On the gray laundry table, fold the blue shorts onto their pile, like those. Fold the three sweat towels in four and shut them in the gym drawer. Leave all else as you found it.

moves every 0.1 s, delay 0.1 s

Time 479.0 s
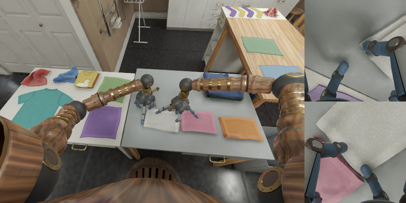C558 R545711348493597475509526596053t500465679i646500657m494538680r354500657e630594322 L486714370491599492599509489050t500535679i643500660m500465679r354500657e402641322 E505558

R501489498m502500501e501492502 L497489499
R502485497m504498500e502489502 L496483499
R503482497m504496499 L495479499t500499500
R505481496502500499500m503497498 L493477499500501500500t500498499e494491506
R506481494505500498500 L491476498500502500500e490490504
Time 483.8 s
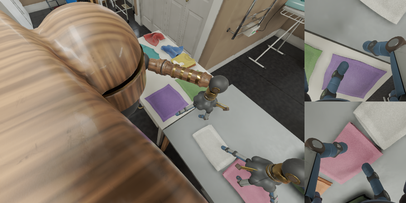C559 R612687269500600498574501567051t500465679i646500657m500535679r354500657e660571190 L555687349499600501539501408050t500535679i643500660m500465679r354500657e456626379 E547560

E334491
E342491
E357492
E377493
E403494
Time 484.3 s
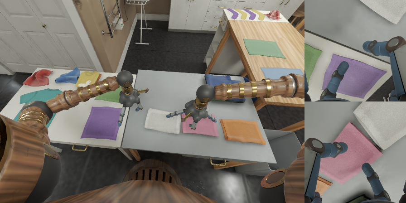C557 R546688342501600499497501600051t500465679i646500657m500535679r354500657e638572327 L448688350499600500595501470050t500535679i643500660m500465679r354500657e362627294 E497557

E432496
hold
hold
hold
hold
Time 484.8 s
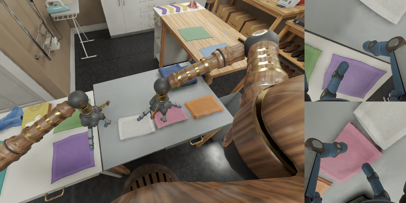C556 R513688350502600499468501595051t500465679i646500657m500535679r354500657e604572363 L416688330499600499600501499050t500535679i643500660m500465679r354500657e350627251 E480556

hold
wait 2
B499499500
B493496500
B482491500
B471486499
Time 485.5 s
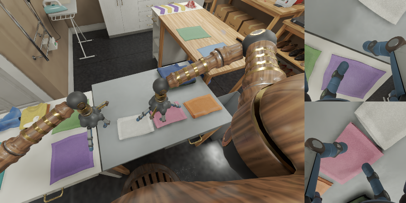C556 R513689350502600499467501595051t500465679i646500657m500535679r354500657e604572363 L416689329499600499600501499050t500535679i643500660m500465679r354500657e350627250 E480556

B462481499
B454477499
B448474499
B444472498
R500500500 B443471498
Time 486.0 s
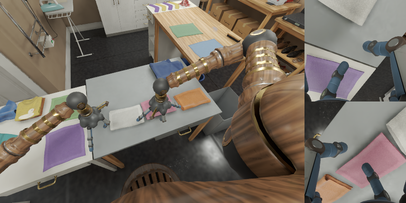C556 R512688350502600499467501595051t500465679i646500657m500535679r354500657e604572363 L416688329499600499600501499050t500535679i643500660m500465679r354500657e350627250 E480556

B444472499
B447474499
B452476499
B459479499
B467483499
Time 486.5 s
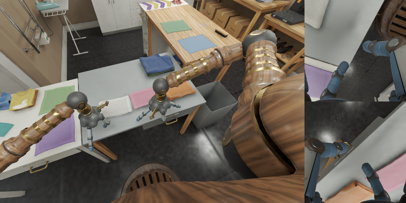C556 R512688351501600500467501595051t500465679i646500657m500535679r354500657e601573366 L415688330499600499600501499050t500535679i643500660m500465679r354500657e347627253 E480556

B477489499
B488494499
hold
hold
hold
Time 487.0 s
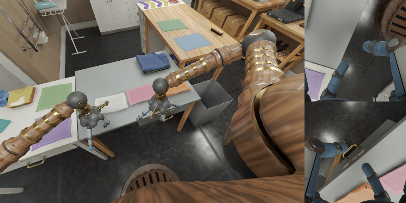C556 R512689351502600499467501595051t500465679i646500657m500535679r354500657e603573363 L415689330499600499600501499050t500535679i643500660m500465679r354500657e349627251 E480556

hold
hold
hold
hold
hold
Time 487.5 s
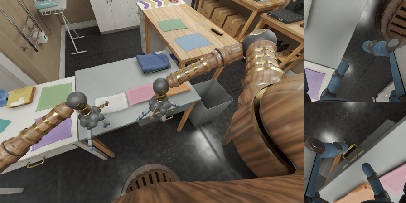C556 R512688350502600500467501595051t500465679i646500657m500535679r354500657e603572363 L415688330499600499600501499050t500535679i643500660m500465679r354500657e349627251 E480556

hold
hold
hold
hold
R500499498
R498499498
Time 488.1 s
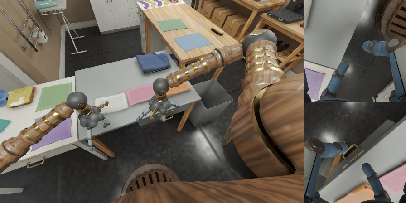C556 R512688350502600499467501595051t500465679i646500657m500535679r354500657e604572363 L415688330499600499600501499050t500535679i643500660m500465679r354500657e349627250 E480556

R497499498500500501500
R497500498e501507499
R496499497499499501500e503510498
R495499497499499501500
R495499497500499502500
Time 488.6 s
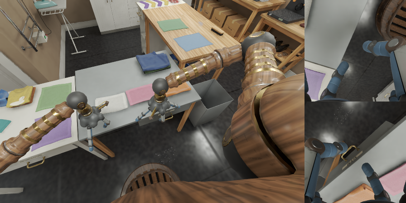C556 R510688349501600499467501594051t500465679i646500657m500535679r354500657e604575363 L415688330499600499600501499050t500535679i643500660m500465679r354500657e350627250 E480556

R494499497500499502500e502510498
R493499496499499502500e502511498
R492499496499499502500e500513498
R491498496499499502500e501513498
R491498496499499502500e501513498
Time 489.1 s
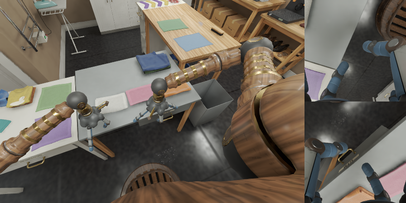C556 R506688348497600497465501594051t500465679i646500657m500535679r354500657e605580362 L415688330499600499600501499050t500535679i643500660m500465679r354500657e350627250 E480556

R491498495499499503500e501513497
R490497496499499503500e501516496
R490497496499499503500e501516496
R490497496499499503500e501518495
R489496496499499504500e502518494
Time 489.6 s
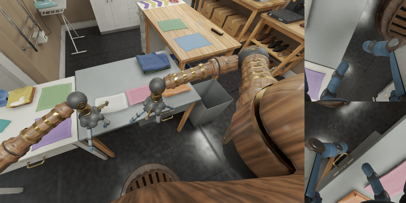C556 R501687346492600495463502593051t500465679i646500657m500535679r354500657e606587360 L415688330499600499600501499050t500535679i643500660m500465679r354500657e350627250 E480556

R488496496499499504500e501517495
R488496495499499504500e500519494
R487495496499499504500e500521493
R487494496499499504500e500521493
R487494497499499505500e500521492
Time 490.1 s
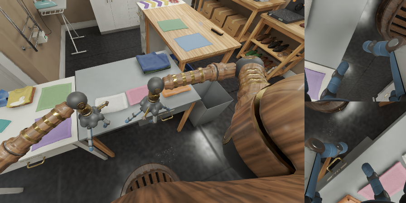C556 R494685345486599492461501592051t500465679i646500657m500535679r354500657e607598356 L415689330499600499600501499050t500535679i643500660m500465679r354500657e350627250 E480556

R488494497498499505500e500522491
R488493498499499505500e500523490
R488492498499500505500e498524489
R487491498499500505500e498524489
R488492499499500505500e497525488
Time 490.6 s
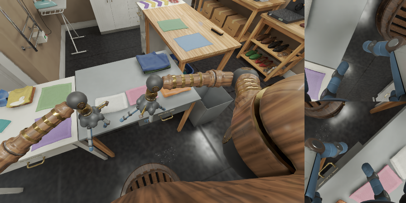C556 R487681344477597489459500591051t500465679i646500657m500535679r354500657e607609351 L415688330499600499600501499050t500535679i643500660m500465679r354500657e350627251 E480556

R488491500499499505500e497526487
R489491500499500506500e496525486
R489491500499500506500e496524486
R491490501499500506500e495525485
R491489502499500506500e494525484
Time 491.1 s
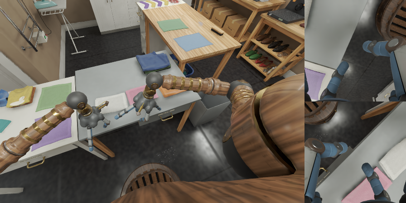C556 R479675344466593487459498591051t500465679i646500657m500535679r354500657e605626342 L415688330499600499600501499050t500535679i643500660m500465679r354500657e350627251 E480556

R491489503499500506500e493525484
R492489503499501506500e492525483
R494489504499501506500e492525481
R495489504499501506500e491525481
R495490504499501506500e489525481
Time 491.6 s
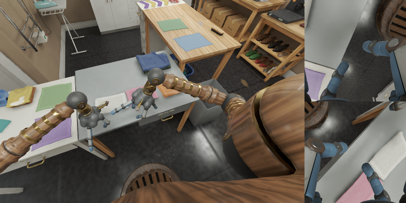C556 R475670346457589485460496591051t500465679i646500657m500535679r354500657e603637334 L415688330499600499600501499050t500535679i643500660m500465679r354500657e350627251 E480556

R496490505499502506500e488524480
R498489506500502506500e488523479
R499490506500502506500e487523478
R500491506499502506500e485523478
R501491506499502507500e484521478
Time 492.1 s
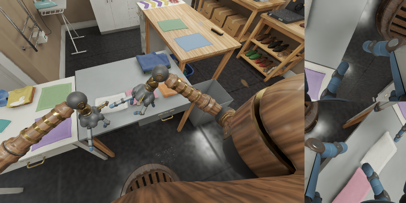C556 R472664350445582485463493593051t500465679i646500657m500535679r354500657e595653320 L415688330499600499600501499050t500535679i643500660m500465679r354500657e350627251 E480556

R502492506499502506500e484521477
R503492508499503506500e482520477
R503493510500504506500e481519477
R503495512501506505500e480518477
R503497516502509504500e478517477
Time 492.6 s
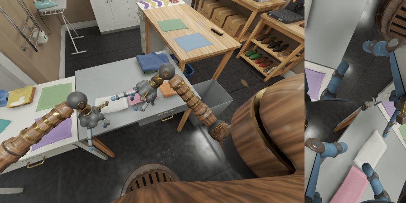C556 R473660355436575486469491594051t500465679i646500657m500535679r354500657e587662309 L415689330499600499600501499050t500535679i643500660m500465679r354500657e350627251 E480556

R504498520503512504500e477516477
R505499524504515503500e476515477
R507501526504517501500e474514477
R510503527504519500500e473512477
R514504527503520500500e473511476
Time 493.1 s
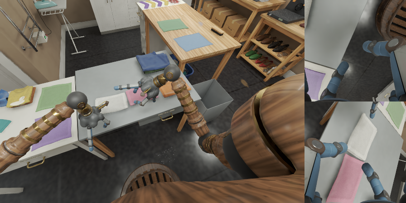C556 R475659367430571506492485599051t500465679i646500657m500535679r354500657e574671296 L415688330499600499600501499050t500535679i643500660m500465679r354500657e350627251 E480556

R518505526503521500500e472510475
R522506523502521499500e472509474
R525508521501521498500e472507475
R528511518501521498500
R531513514500521497500
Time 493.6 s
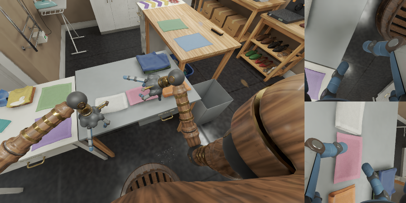C556 R486663382438571533529482594051t500465679i646500657m500535679r354500657e559676282 L415688330499600499600501499050t500535679i643500660m500465679r354500657e350627251 E480556

R534514510499521496500
R536517506498521496500
R538519501497521495500
R538521496496521495500e475498475
R534523489494522496500e478497474
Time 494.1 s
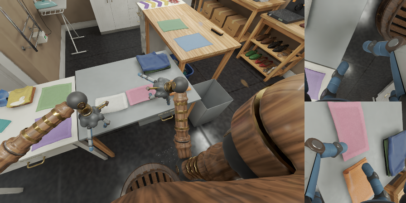C556 R506672388459576551561482577051t500465679i646500657m500535679r354500657e542677266 L415689330499600499600501499050t500535679i643500660m500465679r354500657e350627251 E480556

R519522484492520499500e484497477
R498515485493514503500e495498485
R483508488495508505500e505500493
R478504490496506506500e510502497
R477503490496505506500e510502499
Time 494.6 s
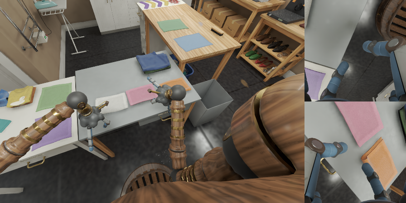C556 R511682381472582551581492557051t500465679i646500657m500535679r354500657e535676255 L415689330499600499600501499050t500535679i643500660m500465679r354500657e350627251 E480556

R476503490496504507500e509501500
R477503489495503507500e509501500
R478503489495503507500e509501501
R478502489496504507500e509501501
R479502489496504506500e509501501
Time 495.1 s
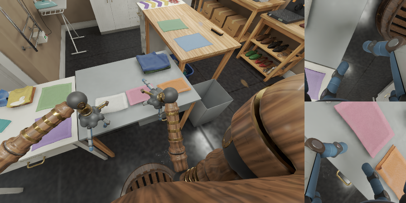C556 R497684376466582546586507550051t500465679i646500657m500535679r354500657e539676253 L415689330499600499600501499050t500535679i643500660m500465679r354500657e350627251 E480556

R479502488495504506500e508501502
R480502488495504506500e507501502
R480502487495503506500e507501502
R480502487495503506500e507501502
R482502487495503506500e506500501
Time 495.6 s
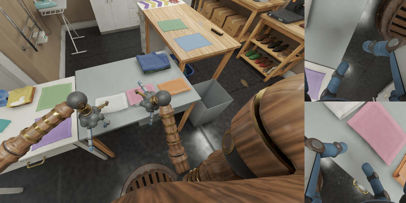C556 R484685369460582542588522541051t500465679i646500657m500535679r354500657e544677253 L416688330499600499600501499050t500535679i643500660m500465679r354500657e350627251 E480556

R484502488497502505500e506500499
R487504489500500503500e506500495
R490507490502497502500e506499489
R496509491505495500500e506498483
R503511492509492498500e508497477
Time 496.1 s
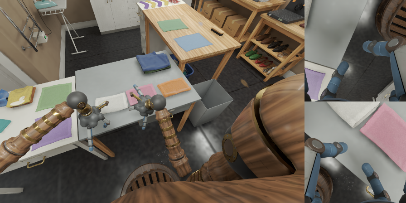C556 R476688363455580540587528541051t500465679i646500657m500535679r354500657e547676247 L416689330499600499600501499050t500535679i643500660m500465679r354500657e350627251 E480556

R508513493512490496500e510496473
R512513494514490494500e512495472
R516514494514491492500e513494473
R519513494513491491500e514493474
R520512494513491491500e515492476
